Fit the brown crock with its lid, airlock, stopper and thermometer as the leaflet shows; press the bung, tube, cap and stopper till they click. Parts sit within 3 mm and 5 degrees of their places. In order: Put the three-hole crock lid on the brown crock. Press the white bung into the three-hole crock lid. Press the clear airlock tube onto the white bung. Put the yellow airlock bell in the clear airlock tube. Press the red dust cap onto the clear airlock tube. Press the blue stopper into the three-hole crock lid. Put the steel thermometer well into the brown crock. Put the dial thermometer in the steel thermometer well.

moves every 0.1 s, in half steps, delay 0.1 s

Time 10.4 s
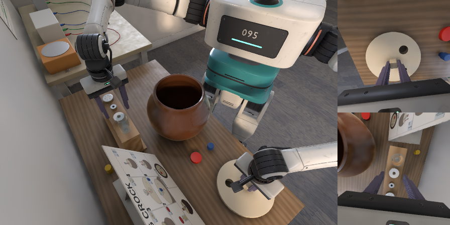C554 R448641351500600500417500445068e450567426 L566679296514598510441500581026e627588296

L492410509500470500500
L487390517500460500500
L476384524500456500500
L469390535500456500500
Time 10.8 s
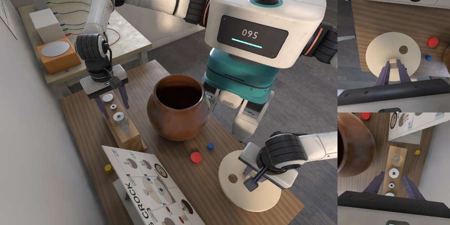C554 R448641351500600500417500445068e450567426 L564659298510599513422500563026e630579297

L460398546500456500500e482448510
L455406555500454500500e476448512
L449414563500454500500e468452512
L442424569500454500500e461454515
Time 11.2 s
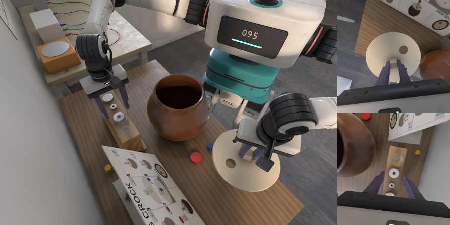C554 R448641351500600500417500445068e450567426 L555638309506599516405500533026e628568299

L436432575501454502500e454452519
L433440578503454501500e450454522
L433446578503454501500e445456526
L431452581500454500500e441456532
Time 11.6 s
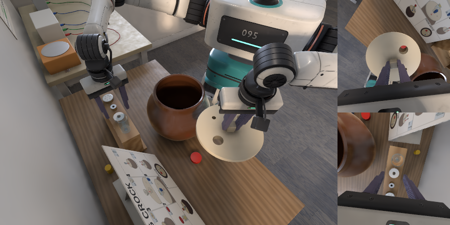C554 R448641351500600500417500445068e450567426 L541624325500599517400500498026e618558303

L428456584500454500500e438456537
L428462584501456502500e438458541
L431478581501458502500e441466544
L437494573501460502500e443474544
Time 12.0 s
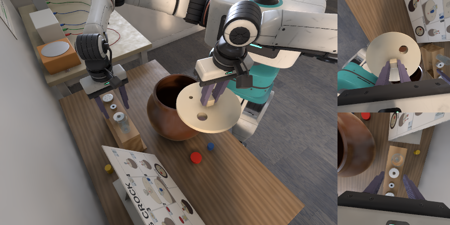C554 R448641351500600500417500445068e450567426 L526615344494599516407500464026e604549311

L457514550501468502500
L478526524501478502500
L494520508
L498506501500496500500
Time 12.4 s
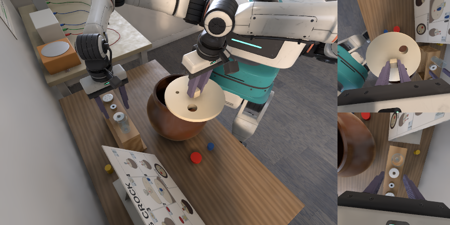C554 R448641351500600500417500445068e450567426 L518619353490599514416500445026e595545317

hold
hold
L485500519500502500500
L469502540
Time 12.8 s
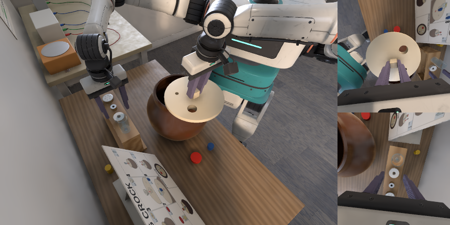C554 R448641351500600500417500445068e450567426 L518620353490599514417500444026e594545317

L455504556
L452506560
L463504548
L476502531
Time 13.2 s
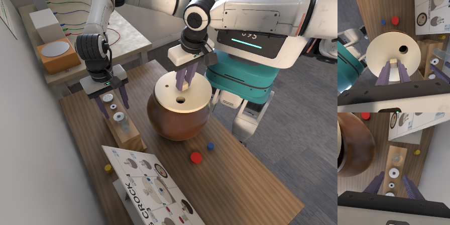C554 R448641351500600500417500445068e450567426 L508622365491599514416500445026e583546324

L488504514
L497508505
L500512500
L502514499
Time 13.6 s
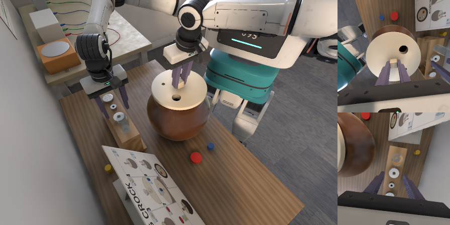C554 R448641351500600500417500445068e450567426 L506624368491599514416500445026e580547327

L500512500
L500510500e499498503
L500506500
hold
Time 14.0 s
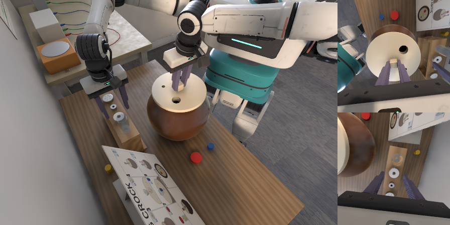C554 R448641351500600500417500445068e450567426 L506626368491599515416500445026e579548327

hold
R500522500
R497540499
R497546499
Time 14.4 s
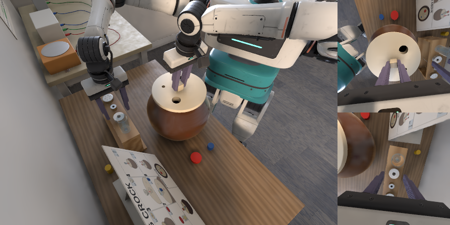C554 R448644351500600500417500445068e449568426 L506626368491599515416500445026e579548327

R500540500
R500522500
R500506500
hold
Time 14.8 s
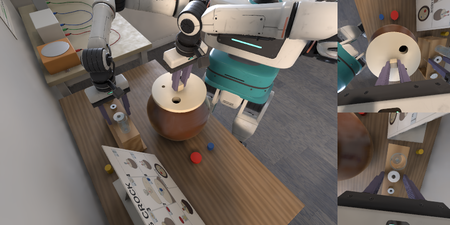C554 R448651351500600500417500445068e449571425 L506626368491599515416500445026e579548327

R502500499500500500460 L502504499498500501514
R502500499500500500460
R500500500500500500460
hold
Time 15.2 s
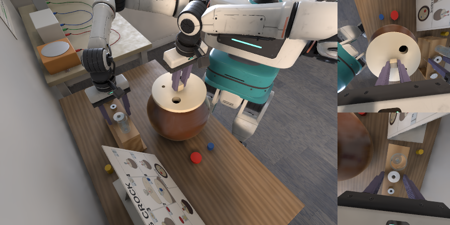C554 R448651351500600500417500445068e449571425 L506626368491599515416500445026e579548327

R500498500500500500460
R500498500500500500460
R500500500500500500490
R500500500500500500490
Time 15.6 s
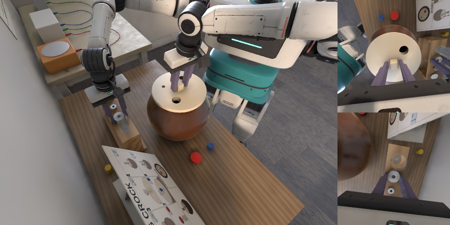C554 R448651351500600500417500445041e449571425 L506627368491599514416500445040e579548327

R500500500500500500490
hold
hold
hold
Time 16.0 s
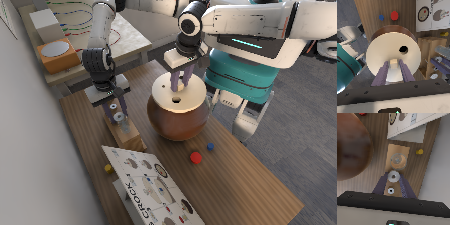C554 R448651351500600500417500445041e449571425 L506627368491599514416500445040e579548327

hold
hold
L500472500502500499532
L501444497502502499500
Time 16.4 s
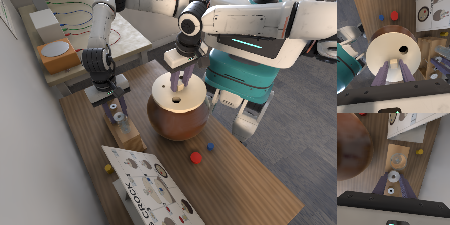C554 R448651351500600500417500445041e449571425 L506626368491599514416500445040e579548327

L507434483500510500500
R500496500 L515444462500518500500
R499476498 L525476433500524500500
R502452499 L536512409500526500500
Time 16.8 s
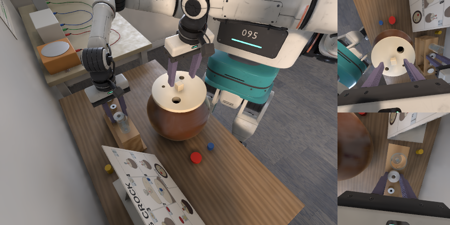C554 R448650351500600500417500445041e449571425 L508614362492598515412500453072e583545325

R513430500501500502500 L541540399500528500500e543534444
R526420502 L540558403499530498500e538540450
R551418502 L535572413499530498500e530548455
R573424504 L530586423500530500500e523554459
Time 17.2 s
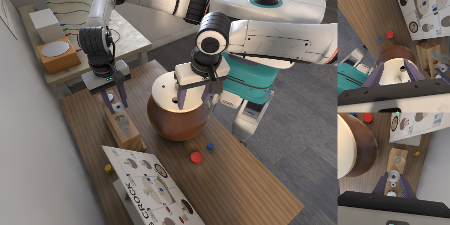C554 R452634351499600499417499445041e450566426 L517623341495598517404500474072e592553314

R588432505502498499500 L525598435500530500500
R596442505e518460490 L521606449500530500500
R601450505e521458487 L516612463497530499500
R603456507e522462483 L510616474498530501500
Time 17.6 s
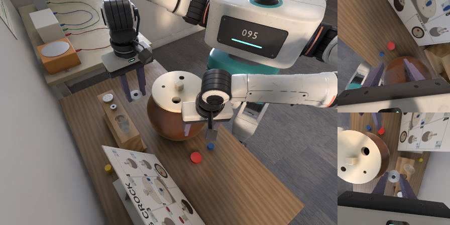C554 R472620352499600500417499444041e453557425 L522645328500598518400500496072e596566306

R607464506499498498500e524464477 L507616483500528500500
R607472506 L505610490500526500500
R594492505501498497500 L503588495498518501500
R577514505 L501562497498510501500
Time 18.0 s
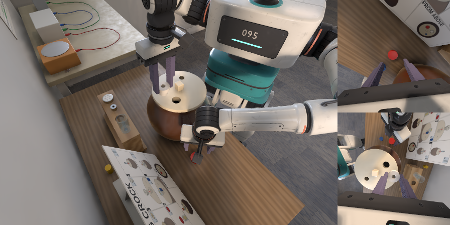C554 R495613353499600500418499443041e459549421 L524670325504598518402501517072e593580304

R547532502 L499530498
R519538500 L500508500
R504528501
L500500500
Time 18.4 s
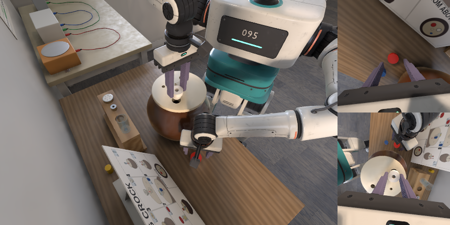C554 R503619354500600500418500443041e461548415 L524676325504598518402500520072e591585304

hold
hold
R499504498
R497510499
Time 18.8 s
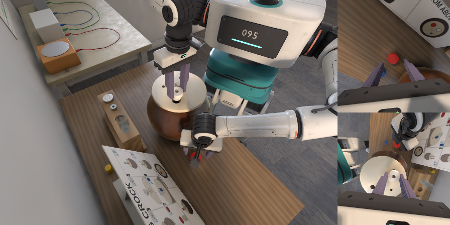C554 R503620354500600500418500443041e460549415 L524676325504598517402500520072e591585304

R498512501
R500512500
R500512500
R500510500
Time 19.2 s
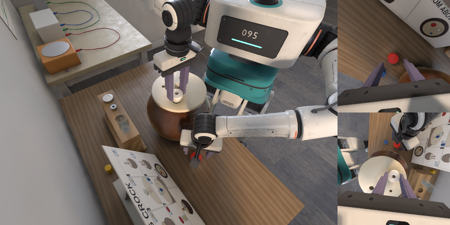C554 R503623354500600500418500443041e460550415 L524676325504598517402500520072e591585304

hold
hold
R500500500
hold
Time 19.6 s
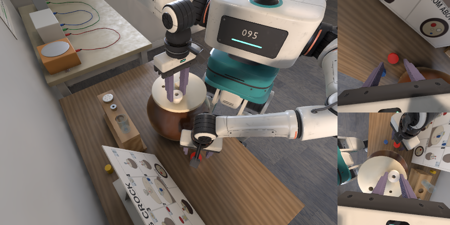C554 R503623354500600500418500443041e460551415 L524676325504598517402500520072e591585304

R500502500
R500510500
R500518500e500500500
R500522500
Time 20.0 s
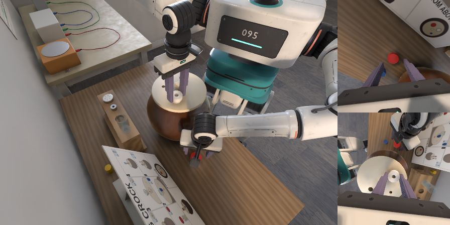C554 R503625354500600500418500443041e460551415 L524676325504598517402500520072e591585304

R500520500
R500520500
R500522500
R500524500
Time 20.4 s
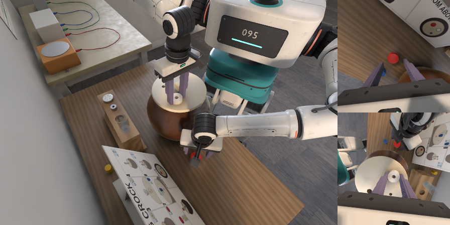C554 R503627354500600499418499443041e459551414 L524676325504598517402500520072e591585304

hold
hold
R500516500
R500510500
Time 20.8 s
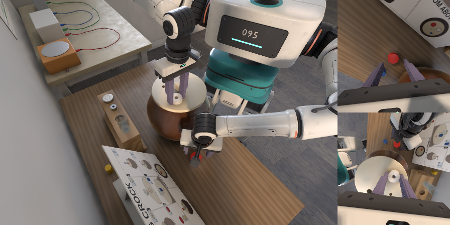C554 R503628354500600500418499443041e459551414 L524676325504598517402500520072e591585304

R500504500
R500500500500500500515
hold
hold
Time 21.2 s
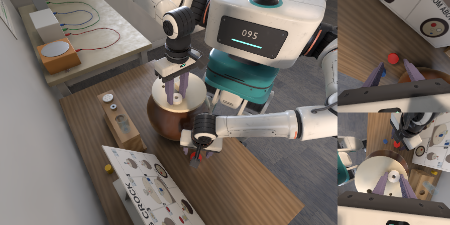C554 R503628354500600499418499443041e459551414 L524676325504598517402500520072e591585304

hold
R500498500
hold
hold
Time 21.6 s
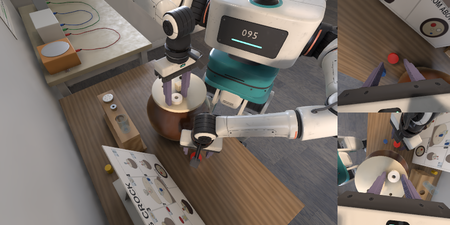C554 R503628354500600500418500443056e459551414 L524676325504598517402500520072e591585304

hold
R499478498500504500509
R490456495502512499500
R460454486500530500500
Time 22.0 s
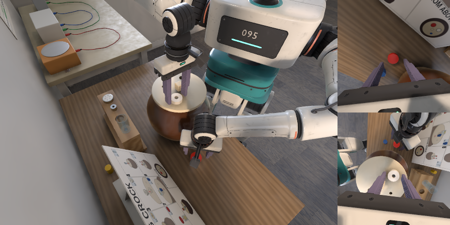C554 R503624354500600500417500445056e460551415 L524676325504598517402500520072e591585304

R425466476500550500500
R399480467500562500500e496498514
R387492463500568500500e497502505
R382502460501572502500e496508495
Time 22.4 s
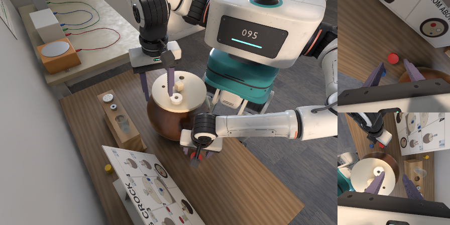C554 R485618348500600500402500480065e459550418 L524676325504598517402500520072e591585304

R383510462501572502500e497512484
R392518463501566502500e500514479
R408528469499558503500
R443538480499538503500
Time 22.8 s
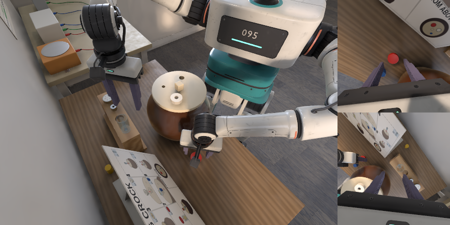C554 R461620340501600501405501532065e458552415 L524676325504598517402500520072e591585304

R476540491499520503500
R495526497
R500510500
R500502500
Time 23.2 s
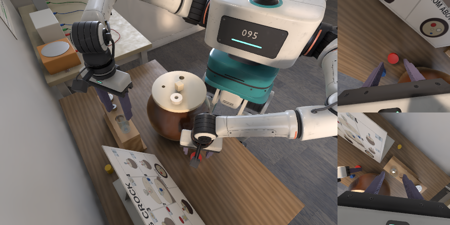C554 R456627338500600500411500545065e458556413 L524676325504598517402500520072e591585304

hold
R500502500
R500520500
R500538500
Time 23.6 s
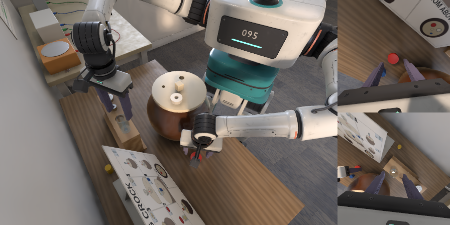C554 R456627338500600500410500544065e457556413 L524676325504598517402500520072e591585304

R500548500
R502550499
R500548500
R500540500
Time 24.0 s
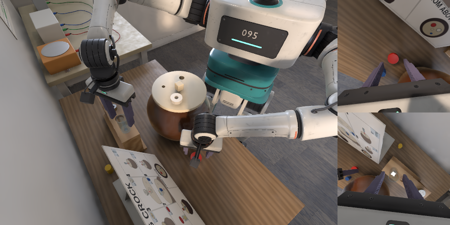C554 R456638338500600500410500544065e456559413 L524676325504598517402500520072e591585304

R500522500
hold
R500500500
R500500500500500500460
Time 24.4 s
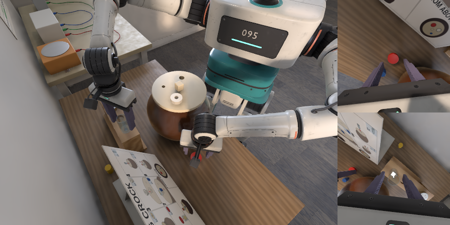C554 R456642338500600500410500544065e455561412 L524676325504598517402500520072e591585304

R500500500500500500460
R500500500500500500460
hold
R500500500500500500460
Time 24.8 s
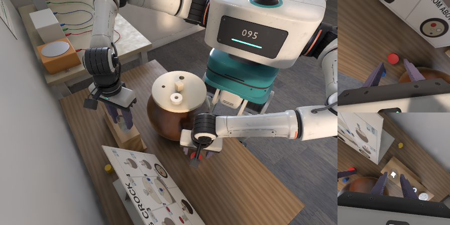C554 R456642338500600500410500544038e455562412 L524676325504598517402500520072e591585304

R500500500500500500490
R500500500500500500490
R500500500500500500490
hold
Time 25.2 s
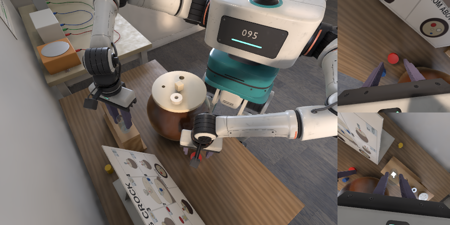C554 R456642338500600500410500544037e455562412 L524676325504598517402500520072e591585304

hold
hold
hold
R500472500
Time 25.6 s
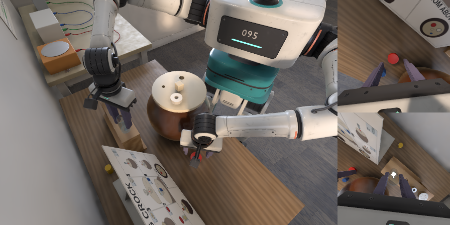C554 R456642338500600500410500544037e455562412 L524676325504598517402500520072e591585304

R503446501e509474503
R514430504
R531428511
R559426519
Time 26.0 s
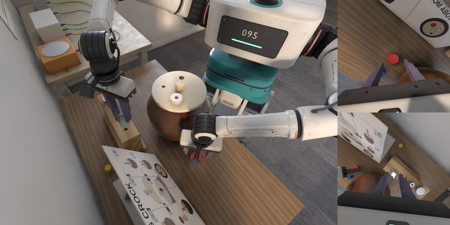C554 R458630339500600500410500545037e457557414 L524676325504598517402500520072e591585304

R583426528502498499500
R596428532
R601434535501498497500e524454515
R603438534501498497500
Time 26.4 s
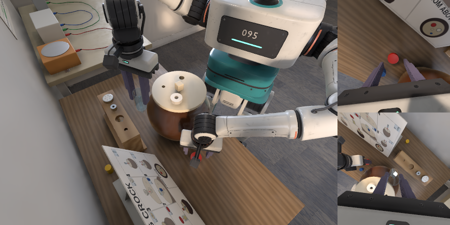C554 R476614345499600500410500544037e460549418 L524676325504598517402500520072e591585304

R603442534
R596456532502498499500
R583472528
R554498518
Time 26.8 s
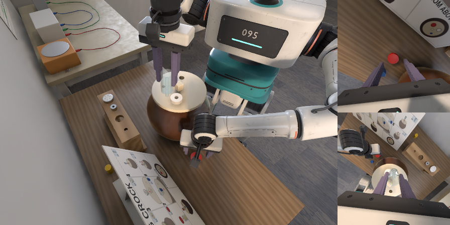C554 R498603352499600500409499542037e466540420 L524676325504598517402500520072e591585304

R526518508
R509520503
R502508499
hold
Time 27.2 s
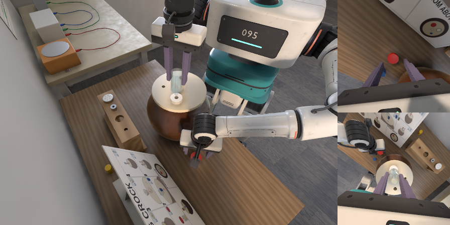C554 R503606354500600501409500542037e467538419 L524676325504598517402500520072e591585304

hold
R500506500
R500510500
R499512498
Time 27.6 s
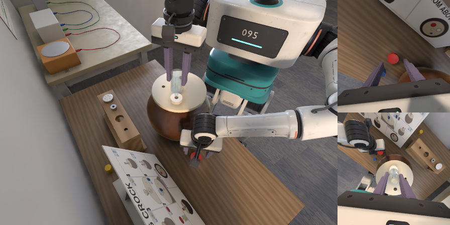C554 R503606354500600501409500542037e467539419 L524676325504598517402500520072e591585304

R499512498
R500512500
R500510500
R500506500
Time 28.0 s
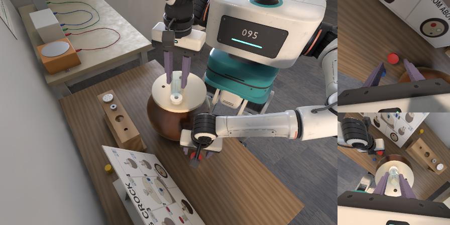C554 R503609354500600501409500542037e466539419 L524676325504598517402500520072e591585304

hold
hold
R500508500
R500518500e501500502
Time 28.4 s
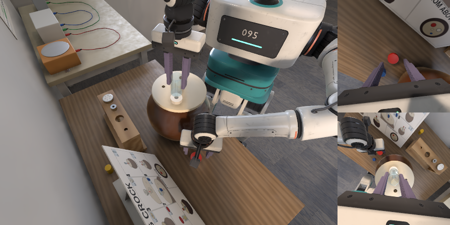C554 R503610354500600500409500542037e466540419 L524676325504598517402500520072e591585304

R500522500
R500520500
R500520500
R500520500
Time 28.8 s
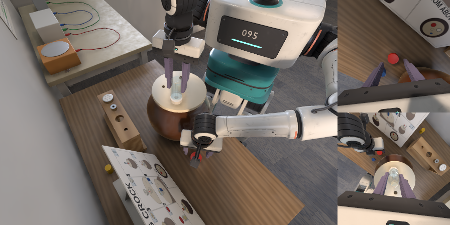C554 R503614354500600501409500542037e466540418 L524676325504598517402500520072e591585304

R500520500
R500522500
R500524500
hold
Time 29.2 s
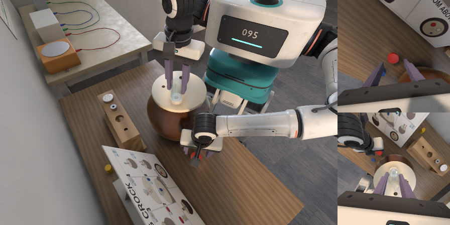C554 R503615354500600500409500542037e466541418 L524676325504598517402500520072e591585304

hold
R500516500
R500510500
R500506500
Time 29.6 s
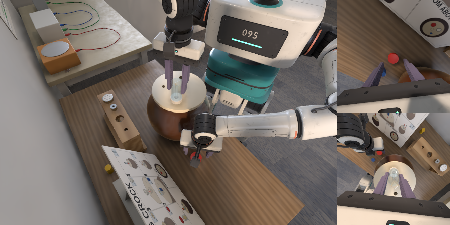C554 R503615354500600500409500542037e466541418 L524676325504598517402500520072e591585304

R500502500500500500515
R500500500
hold
hold
